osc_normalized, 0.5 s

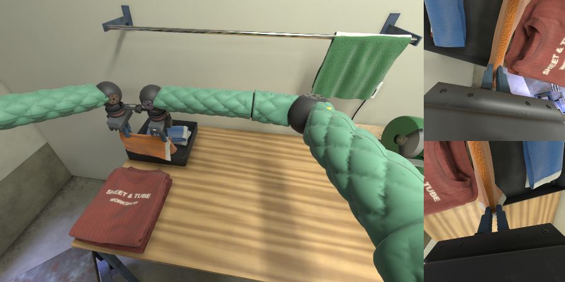R 777 206 993, 13 -2 -99, 98 -14 13, 11. L 803 370 993, 14 -2 -99, -98 15 -14, 8. Base. Head 0 41. Camera 151 6 1532, 75 0 -66, 0 -100 0

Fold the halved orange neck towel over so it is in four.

[-0.114, 0.024, -0.224, 0.004, 0.062, -0.004, 0.86, -0.012, -0.010, -0.243, 0.009, 0.072, 0.001, 0.90, 0.000, 0.000, 0.000, 0.000, 0.000]
